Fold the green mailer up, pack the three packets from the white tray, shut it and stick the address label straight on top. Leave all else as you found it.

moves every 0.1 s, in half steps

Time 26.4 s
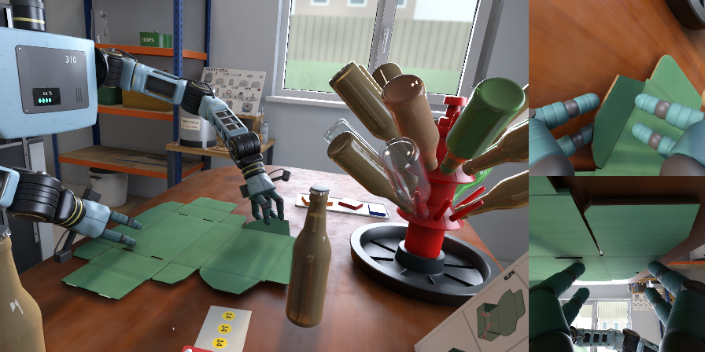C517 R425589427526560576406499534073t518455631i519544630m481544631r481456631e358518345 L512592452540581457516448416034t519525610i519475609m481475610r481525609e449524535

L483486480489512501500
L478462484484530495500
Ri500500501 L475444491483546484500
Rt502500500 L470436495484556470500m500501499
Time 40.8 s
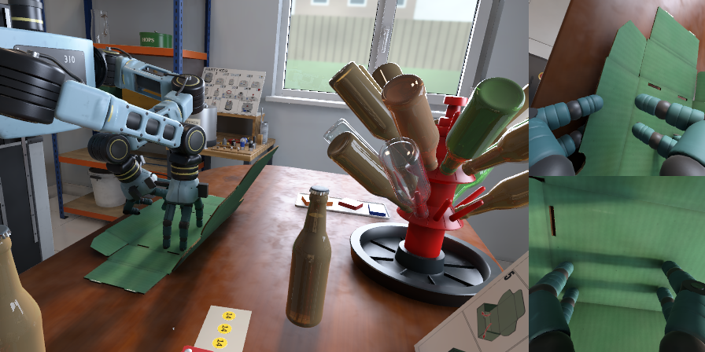C517 R460592437500600499512501599104t519441632i519561631m481560631r481441632e413512383 L437592467538583542591459499029t519525609i519480606m481472612r481525609e448519507

Rt500498499 L513490520447526503500i500493506m500505496
Ri500499500 L521482518444542509500i500491506m500506495
L529478512446552512500i500489507m500507493
Rr500499500 L533474508453554518500i500488508m500509492
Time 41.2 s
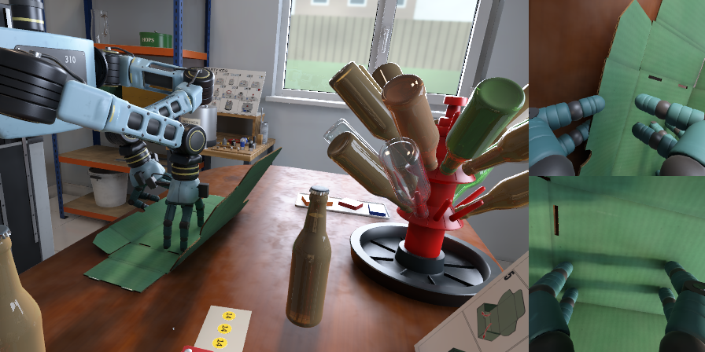C517 R460592437501600499513501599108t519440631i519564630m481563630r481441632e414512383 L440590468539592509592462491028t519525609i519481605m481470614r481525609e451514525

L543470505470550520500i500486509m500510490
L553468502484542522500i500484510m500512489
L561472495493528522500i500483511m500513487
L566482488498514522500i500481511m500514486
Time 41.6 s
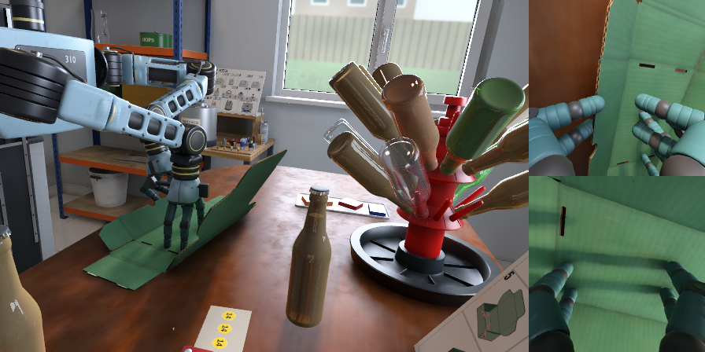C517 R460592437501600499513501599108t519441631i519565630m481564630r481440631e414512383 L447586468529596495592471473028t519525609i519481605m481469615r481525609e450508540

L569496485500504522500i500480512m500514484e499486512
L571514481500500522500i500478512m500515483
L569534482500498522500i500476514
L554538490498498517500i500474514m500515483
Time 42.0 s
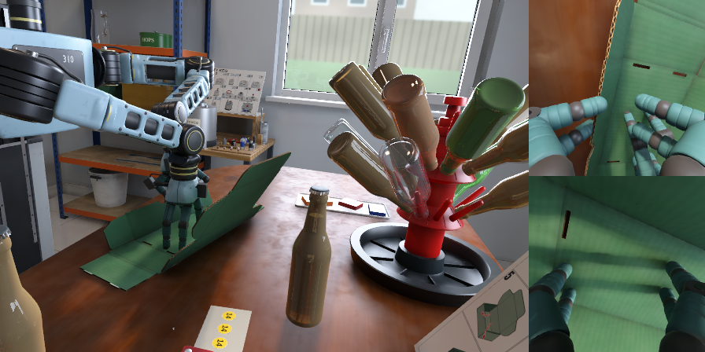C517 R460592437501600499512501599109t517439631i519564630m481563630r481438631e413512383 L454584466517599498594483471025t519525609i519484603m481470614r481525609e450506539

L522522509494496501500i500472514
R510506497501500502500 L507508501500500500500i500470514
Li500468513
L509506495i500467513
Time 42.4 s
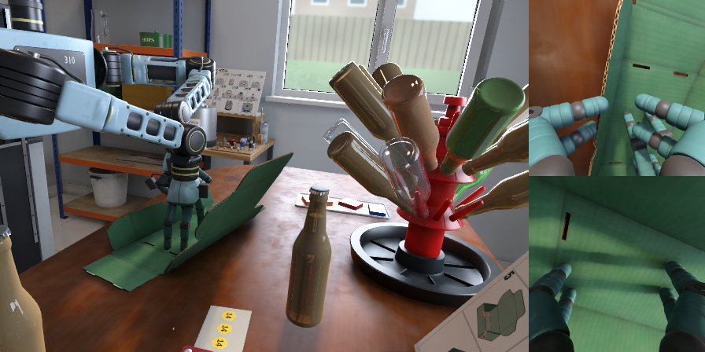C517 R461592437501600499512501599110t518438631i519564630m481563630r481438631e413512383 L455584466516599500594485469025t519525609i519484603m481472612r481525609e450505538

L505506497i500466512
Li500465512
Li500485505m500508490
Li500504495m500505494
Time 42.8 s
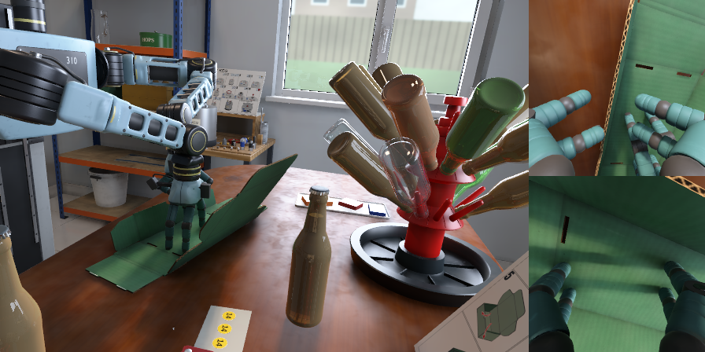C517 R462592437501600500512500599109t518438631i519563630m481562631r481438631e413512382 L456585466516599499594484470043t519525609i519466617m481479604r481525609e451506538

R494508501 L498502501492508493500i500507495m500500502
R494510501 L495510507484522479500t500498499i500502500m500501503r500497498
R494512501 L485506515478532471500t500500501i500504496m500496506r500501500
L474494523478530471500m500496505r500501500
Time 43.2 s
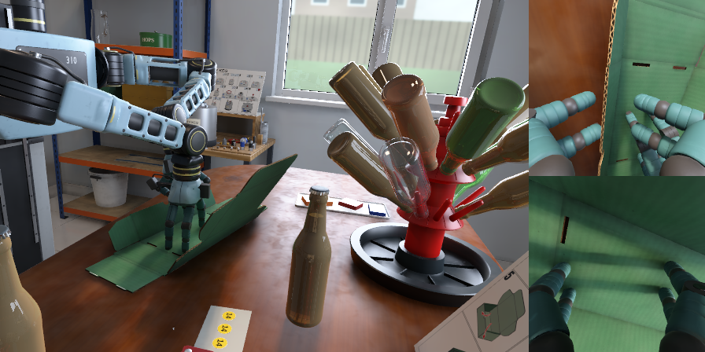C517 R461592437501600500512500599109t518438631i519563630m481562631r481438631e413512382 L455585467526596488588472461036t519524609i519472613m481476609r481524609e449506543

L465478527484520477500t500501501m500496504r500501501
L459468530490510485500i500502498
R496500500 L466470525
R496480500498500501500 L477482516m500501499
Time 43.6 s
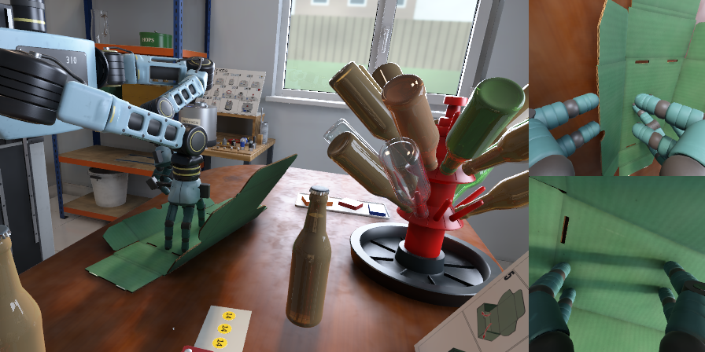C517 R461592437501600500512500599109t518438631i519563631m481562631r481438631e413512382 L450581471533592480582462458034t519525610i519475610m481473611r481525610e446505552

R501472497498506501500
R511476492500520500500 L495498503500500500500
R520488487500532500500i500501500m500501500r500499500 Lm500501499
R526500484501538502500i500501500m500501500
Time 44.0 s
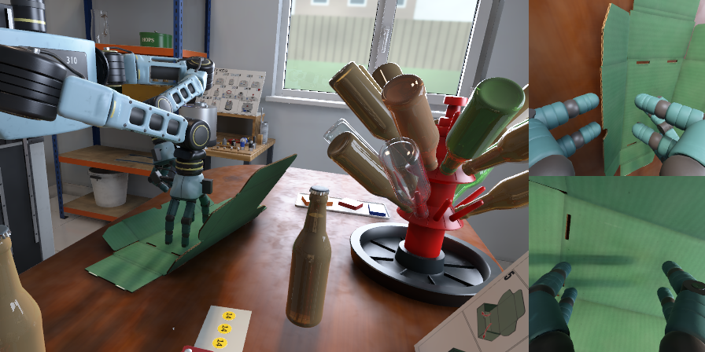C517 R463589435500600499523501597107t519439631i519562631m481561631r481439631e413510382 L449580472533592480582462458034t519525610i519475610m481475610r481525610e446505553

R522510486501534502500
R513522491
R506530495
R501532497
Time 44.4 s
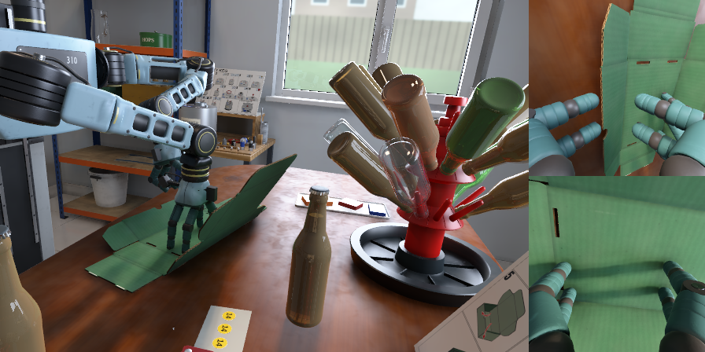C517 R466592434499600500535500594108t519439631i519562631m481562631r481438631e414512384 L449580472533592480582462458034t519525610i519475610m481475610r481525610e446505553

R497528499
Ri500499500
R492524502498494501500m500499500r500501500 L492500497505488497500e511494474
R483524507498484501500 L474498493515464494500
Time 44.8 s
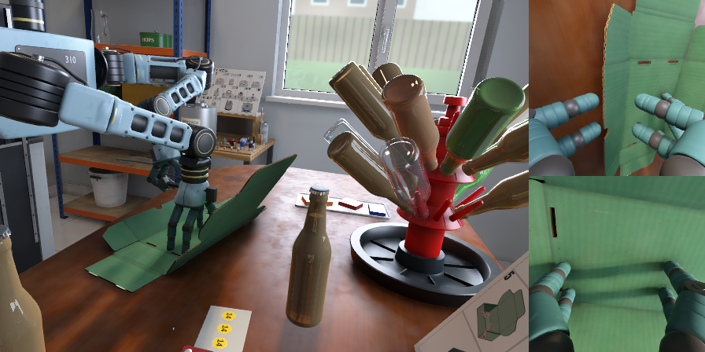C517 R466592434500600500534500594109t519438630i519562631m481562631r481437631e414513384 L448580472534592483583462460034t519525610i519475610m481475610r481525610e446505552

R474522511499474503500r500502500 L454496490523442492500
R468522512499466503500t500501501i500498501 L443496487529428491500
R466522513501466502500r500504501 L439494487531424491500
R466522513501470502500i500496502m500497502r500505502 L436494486533424490500e508518347
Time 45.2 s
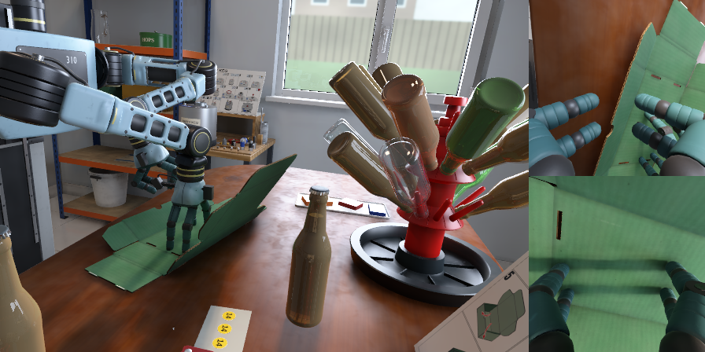C517 R463593436500600500519500598112t518436630i519565630m481564630r481436630e414513383 L440580471539591511592462488034t519525610i519475610m481475610r481525610e451507532

R472522510501476502500t501503502i500495502m500496502r500505502 L444494488527436491500e499500372
R476520506t501504502i500494502r500506502 L464496492517458493500e495492417
Rt501505502m500495502
Rt501506502i500493502r500507502
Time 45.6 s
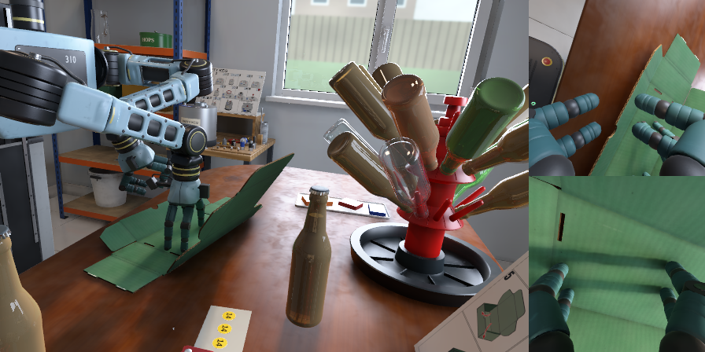C517 R461593437500600500512500599112t518435630i519564630m481564630r481436630e413512383 L434579470538588529591459506034t519525610i519475610m481475610r481525610e451507516

Rt502507502m500494502r500508502
Ri500492503r500508503
R490516503t502508503m500493503r500508503
R490492503t502508503i500491503r500508503
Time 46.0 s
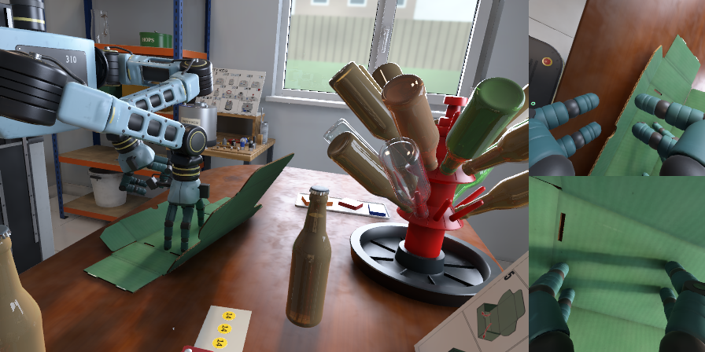C517 R461592437500600500511500599112t518436631i519564630m481564631r481437631e413512383 L434579470538588529591459506034t519525610i519475610m481475610r481525610e451507516

R490468503t502509503m500492503r500509503
R494464501
Rt500502500i500499500m500498500r500501500
Rt499496499i500504499m500503499r500496499
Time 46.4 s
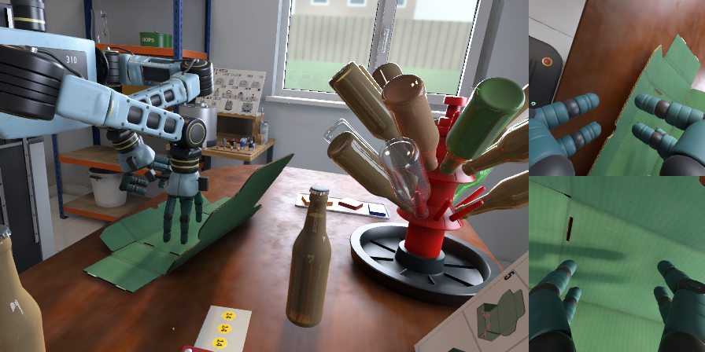C517 R460588437500600500511500599097t520444633i519557633m481557633r481444633e413510382 L434579470538588529591459506034t519525610i519475610m481475610r481525610e451507516

Rt499495498i500505498m500504498r500494498
Rt499495498m500504498 L498500501
hold
B501504495
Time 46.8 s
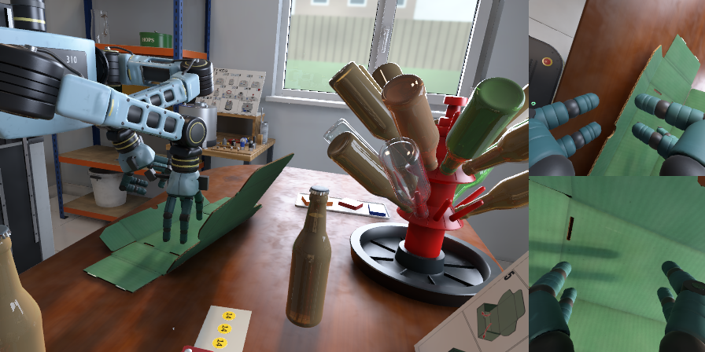C517 R460588437499600500511500599107t519438631i519561631m481561631r481439631e413510381 L434579470538588529591459506034t519525610i519475610m481475610r481525610e451507516

Ri500501500m500501500 B506516481
B512530463
B517541449
B519545445
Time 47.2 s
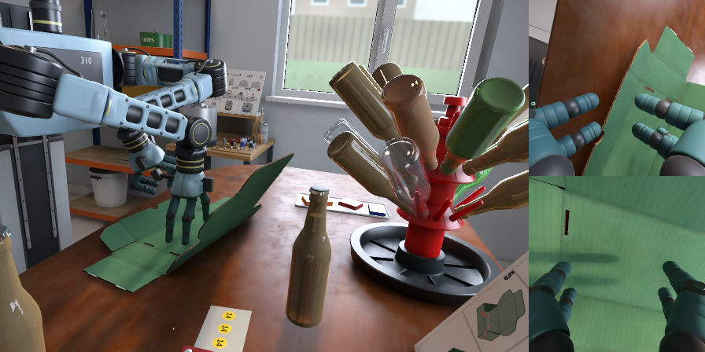C517 R464588436499600500522500598108t519438631i519562631m481562631r481438631e411510385 L442579472541588525591459496034t519525610i519475610m481475610r481525610e462507516

R499500503 B517540451
B511528466
R493498495499500498500 L493498495502500499500
hold
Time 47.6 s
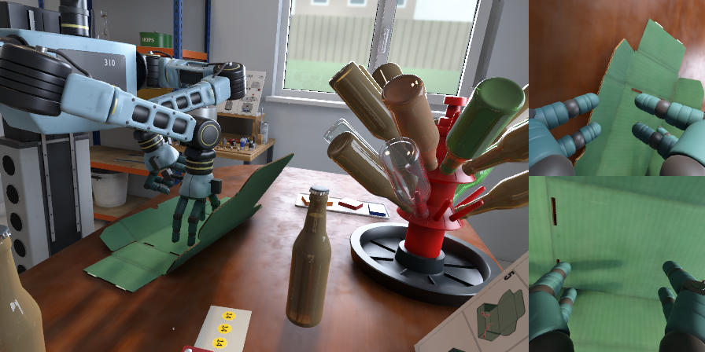C517 R467588436499600500530500595108t519438631i519562631m481562631r481438631e410510390 L449579473542588521591459488034t519525610i519475610m481475610r481525610e474507514

hold
hold
hold
hold
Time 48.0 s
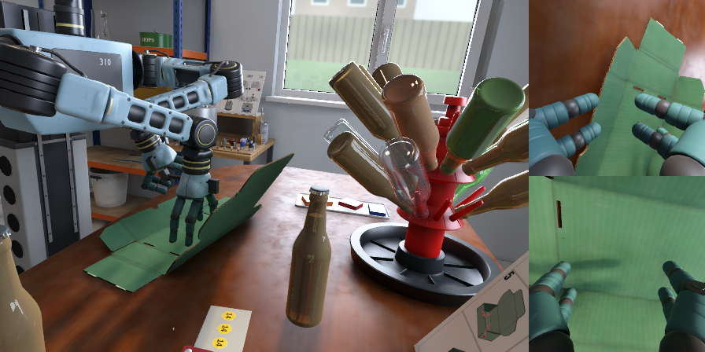C517 R467588435500600500530500596108t519438631i519562631m481562631r481438631e410510390 L448579472543588522590459488034t519525610i519475610m481475610r481525610e473507514

hold
hold
hold
hold
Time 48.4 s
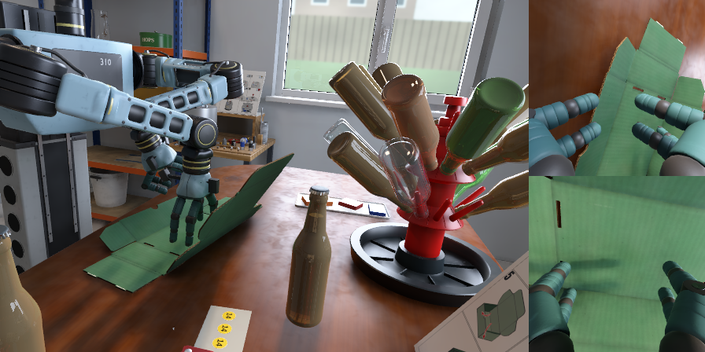C517 R467588435500600500530500596108t519438631i519562631m481562631r481438631e410510390 L448579472543588522590459488034t519525610i519475610m481475610r481525610e473507514

R498502501 L499500503498504501500
R496514500500502500500 L497508508489520501500
R492528497 L496516513479538504500
R492536497500504500500 L493522517471552504500
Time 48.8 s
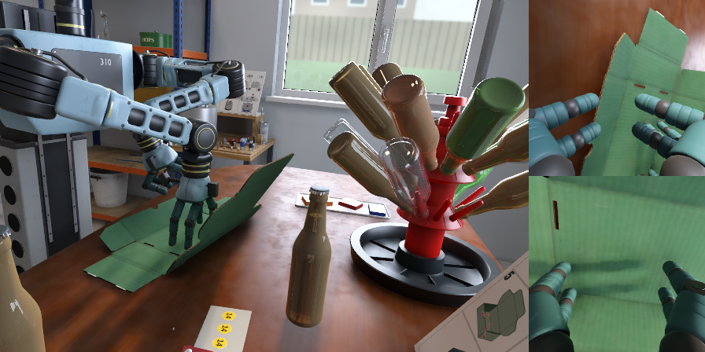C517 R466591435500600500530500595108t519438631i519562631m481562631r481438631e410511390 L448581473544589511589459480034t519525610i519475610m481475610r481525610e474507517

R492536497 L493528517467558506500
R495526498 L494538514470554507500
R495518498 L495550512476544506500
Rm500499500 L499556507484528504500
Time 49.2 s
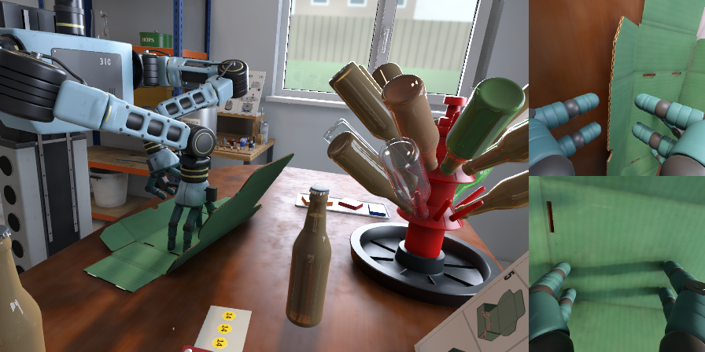C517 R466592435500600500531500595109t519438631i519562631m481563631r481438631e409512389 L447587475540590484582457462034t519525610i519475610m481475610r481525610e477507529

L504554500
Rt500501501 L520536492e500510509
Ri500499501 L534516482501502502500e501492506
Rm500498501r500501501 L541488479504500507500
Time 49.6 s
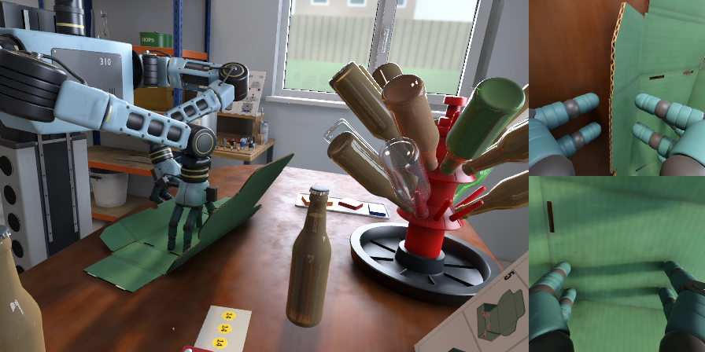C517 R466592435500600500531500595109t519438631i519562631m481563630r481438631e410512390 L450593474539590481581457460034t519525610i519475610m481475610r481525610e477509532

L539466480506500512500
Ri500498501 L541454479509500518500
Rt500501500 L544456477510500520500
L551466473510500520500
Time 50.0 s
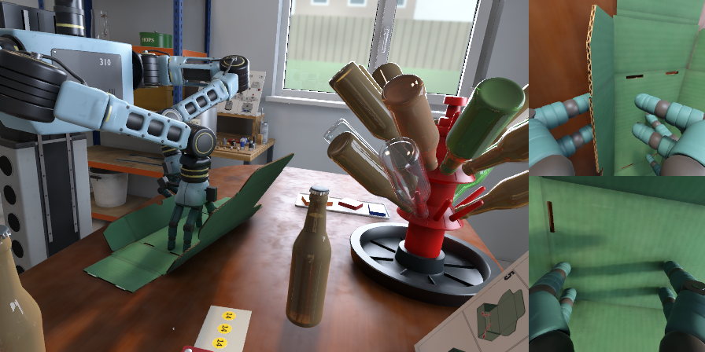C517 R466592435500600500531500595109t519438631i519562631m481562631r481438631e410512390 L457587470530594485584467458035t519525610i519474610m481474610r481525610e477503536

Rt500502500 L557478470508500520500
L560492469508500520500m500501499e499488503
Rm500497501 L559508470508500520500i500502499e500496491
Ri500497501r500501500 L555524471508500520500m500502499e501508484
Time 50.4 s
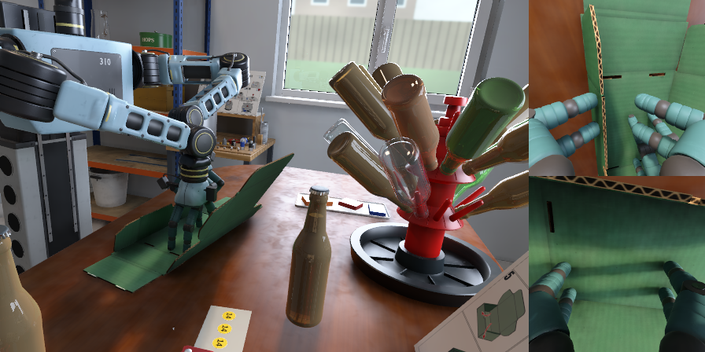C517 R466592435500600500531500595108t519438631i519563631m481562631r481438631e410512390 L465586466519598490587479456035t519525610i519474610m481474610r481525610e477501537

L548534475508500520500i500502498e501520479
L534528482i500502498m500502499
Rt500502501 L517514493m500502499
L491486514496500493500
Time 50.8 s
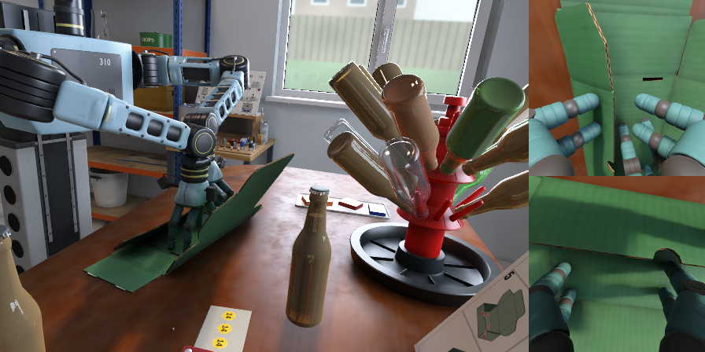C517 R466592435500600500532500595108t519438631i519562631m481562631r481438631e409512389 L469589464511599493588487455034t519525610i519475609m481474610r481525610e477503535

L472464533492498484500i500502499
Ri500496501 L452454554483498489500m500502499
R495518498500500500500m500497502r500502501 L442456571475500500500
Rm500496502 L441468582470500516500
